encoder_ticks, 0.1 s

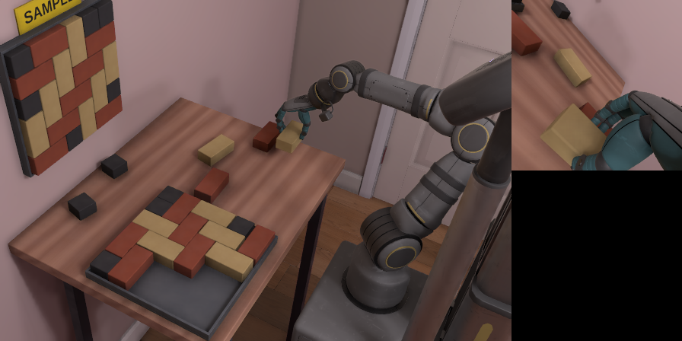R joints 139 37 116 117 -22 46 -17, 378 -191 78, 1 0 -100, 100 0 1, 38, tips 13 13 105, 18 64 105, 3 64 105. Torso joints 357. Base. Camera -24 886 940, 31 -69 -66, -88 -47 7
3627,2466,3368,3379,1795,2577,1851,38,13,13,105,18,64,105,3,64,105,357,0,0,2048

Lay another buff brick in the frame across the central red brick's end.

3606,2490,3449,3398,1821,2618,1827,24,15,39,98,18,47,101,4,55,103,358,0,0,2048
